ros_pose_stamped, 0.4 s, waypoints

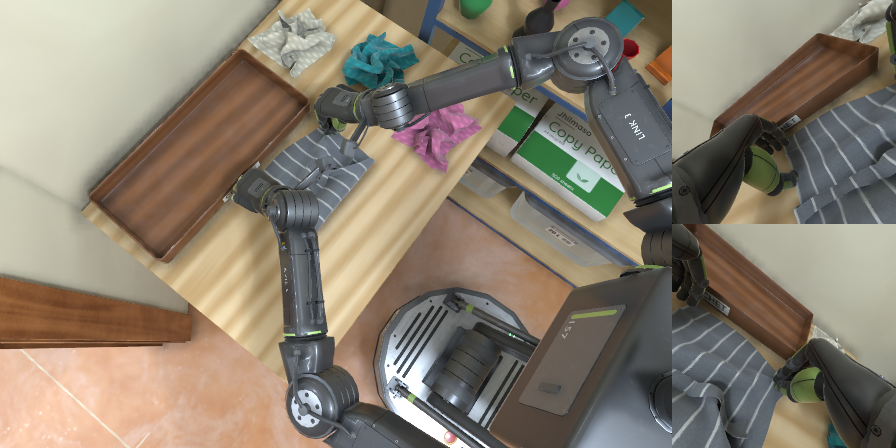R 641 -177 40, 7 6 -100, 100 0 7, 0, tips 15 42 125, 22 49 125, 5 48 126, -13 47 122, -28 49 109. L 655 20 37, 4 -3 -100, -100 5 -4, 39, tips 15 -20 124, 21 -74 125, 4 -74 126, -13 -74 122, -28 -76 110. Base. Camera 375 176 933, 14 -21 -97, -81 -59 1
right_pose: {position: {x: 0.6412, y: -0.1767, z: 0.0404}, orientation: {x: 0.706, y: 0.707, z: 0.045, w: 0.005}}
right_gripper: {position: 0.0000}
right_thumb: {thumb_x: 0.0151, thumb_y: 0.0417, thumb_z: 0.1250}
right_index: {index_x: 0.0220, index_y: 0.0490, index_z: 0.1253}
right_middle: {middle_x: 0.0047, middle_y: 0.0478, middle_z: 0.1259}
right_ring: {ring_x: -0.0125, ring_y: 0.0469, ring_z: 0.1220}
right_little: {little_x: -0.0276, little_y: 0.0487, little_z: 0.1093}
left_pose: {position: {x: 0.6554, y: 0.0199, z: 0.0370}, orientation: {x: -0.688, y: 0.725, z: -0.022, w: 0.004}}
left_gripper: {position: 0.0387}
left_thumb: {thumb_x: 0.0153, thumb_y: -0.0202, thumb_z: 0.1243}
left_index: {index_x: 0.0210, index_y: -0.0740, index_z: 0.1252}
left_middle: {middle_x: 0.0040, middle_y: -0.0737, middle_z: 0.1256}
left_ring: {ring_x: -0.0130, ring_y: -0.0745, ring_z: 0.1220}
left_little: {little_x: -0.0278, little_y: -0.0763, little_z: 0.1095}
base: {forward: 0.0000, left: 0.0000, turn_left: 0.000}

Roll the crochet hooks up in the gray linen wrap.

right_pose: {position: {x: 0.6412, y: -0.1765, z: 0.0403}, orientation: {x: 0.706, y: 0.707, z: 0.045, w: 0.005}}
right_thumb: {thumb_x: 0.0162, thumb_y: 0.0586, thumb_z: 0.1187}
right_index: {index_x: 0.0202, index_y: 0.0398, index_z: 0.1215}
right_middle: {middle_x: 0.0049, middle_y: 0.0423, middle_z: 0.1231}
right_little: {little_x: -0.0271, little_y: 0.0490, little_z: 0.1092}
left_pose: {position: {x: 0.6573, y: 0.0170, z: 0.0297}, orientation: {x: -0.687, y: 0.727, z: -0.025, w: -0.001}}
left_gripper: {position: 0.0389}
left_thumb: {thumb_x: 0.0154, thumb_y: -0.0199, thumb_z: 0.1243}
left_index: {index_x: 0.0210, index_y: -0.0735, index_z: 0.1252}
left_ring: {ring_x: -0.0129, ring_y: -0.0740, ring_z: 0.1219}
left_little: {little_x: -0.0270, little_y: -0.0763, little_z: 0.1095}
base: {forward: 0.0000, left: -0.0002, turn_left: 0.000}
